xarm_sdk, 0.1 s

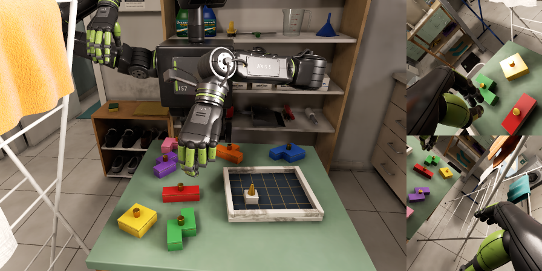R 269 -226 282, 0 0 -100, 100 1 0, 96, tips 15 -12 123, 21 106 124, 4 106 125, -13 107 122, -28 104 102. L 603 64 116, -1 -2 -100, -97 23 0, 2, tips 15 -38 124, 24 -55 125, 7 -55 125, -10 -40 64, -21 -39 58. Base. Camera 1072 142 446, -88 -10 -47, -11 99 -2
right.set_servo_cartesian([268.6, -225.5, 281.7, 179.9, -0.2, 90.5])
right.set_gripper_position(850)
right.move_thumb(14.9, -12.0, 123.1)
right.move_index(21.1, 105.7, 124.2)
right.move_middle(3.9, 106.3, 125.3)
right.move_ring(-12.5, 106.7, 121.6)
right.move_little(-28.2, 104.4, 102.2)
left.set_servo_cartesian([602.6, 64.4, 116.1, 179.8, -1.0, -103.5])
left.set_gripper_position(16)
left.move_thumb(15.2, -38.2, 123.9)
left.move_index(23.9, -54.6, 125.4)
left.move_middle(6.6, -55.4, 125.1)
left.move_ring(-9.8, -40.1, 64.0)
left.move_little(-21.2, -39.0, 57.9)
base.move(0.0, 0.0, 0.0)

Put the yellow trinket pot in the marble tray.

right.set_servo_cartesian([269.0, -225.7, 281.5, 180.0, -0.2, 90.5])
left.set_servo_cartesian([617.1, 36.5, 109.0, 180.1, -1.3, -107.2])
left.set_gripper_position(251)
left.move_thumb(15.2, -24.3, 123.9)
left.move_index(23.4, -67.8, 124.9)
left.move_middle(6.5, -69.6, 125.1)
left.move_ring(-9.8, -40.1, 66.0)
left.move_little(-21.3, -39.0, 58.6)
base.move(0.0, -0.1, 0.0)
